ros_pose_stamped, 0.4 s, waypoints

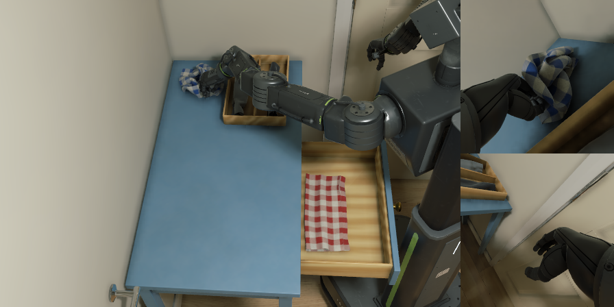R 428 -99 922, 0 0 -100, 99 -12 0, 34, tips 13 16 104, 18 62 105, 4 63 105, -10 63 102, -23 65 92. L 692 383 795, 3 5 -100, -56 -82 -6, 0, tips 13 -35 103, 18 -46 105, 3 -49 105, -10 -46 102, -24 -48 92. Base. Camera -579 772 2154, 58 -19 -79, -41 -91 -8
right_pose: {position: {x: 0.4284, y: -0.0992, z: 0.9221}, orientation: {x: -0.749, y: -0.663, z: -0.002, w: 0.000}}
right_gripper: {position: 0.0338}
right_thumb: {thumb_x: 0.0127, thumb_y: 0.0163, thumb_z: 0.1041}
right_index: {index_x: 0.0177, index_y: 0.0625, index_z: 0.1052}
right_middle: {middle_x: 0.0038, middle_y: 0.0628, middle_z: 0.1054}
right_ring: {ring_x: -0.0104, ring_y: 0.0629, ring_z: 0.1023}
right_little: {little_x: -0.0233, little_y: 0.0646, little_z: 0.0919}
left_pose: {position: {x: 0.6923, y: 0.3831, z: 0.7949}, orientation: {x: -0.955, y: 0.295, z: -0.009, w: 0.031}}
left_gripper: {position: 0.0000}
left_thumb: {thumb_x: 0.0134, thumb_y: -0.0350, thumb_z: 0.1026}
left_index: {index_x: 0.0177, index_y: -0.0459, index_z: 0.1046}
left_middle: {middle_x: 0.0035, middle_y: -0.0490, middle_z: 0.1046}
left_ring: {ring_x: -0.0104, ring_y: -0.0460, ring_z: 0.1023}
left_little: {little_x: -0.0236, little_y: -0.0475, little_z: 0.0920}
base: {forward: 0.0000, left: 0.0000, turn_left: 0.000}

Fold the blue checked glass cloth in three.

right_pose: {position: {x: 0.4282, y: -0.0994, z: 0.9221}, orientation: {x: -0.749, y: -0.663, z: -0.002, w: 0.000}}
right_gripper: {position: 0.0334}
right_thumb: {thumb_x: 0.0128, thumb_y: 0.0169, thumb_z: 0.1042}
right_ring: {ring_x: -0.0104, ring_y: 0.0631, ring_z: 0.1023}
right_little: {little_x: -0.0234, little_y: 0.0642, little_z: 0.0918}
left_pose: {position: {x: 0.6925, y: 0.3837, z: 0.7902}, orientation: {x: -0.955, y: 0.294, z: -0.009, w: 0.032}}
left_gripper: {position: 0.0100}
left_thumb: {thumb_x: 0.0121, thumb_y: -0.0268, thumb_z: 0.1051}
left_index: {index_x: 0.0176, index_y: -0.0505, index_z: 0.1055}
left_middle: {middle_x: 0.0034, middle_y: -0.0492, middle_z: 0.1051}
left_ring: {ring_x: -0.0105, ring_y: -0.0492, ring_z: 0.1023}
left_little: {little_x: -0.0227, little_y: -0.0512, little_z: 0.0921}
base: {forward: -0.0001, left: -0.0001, turn_left: 0.000}
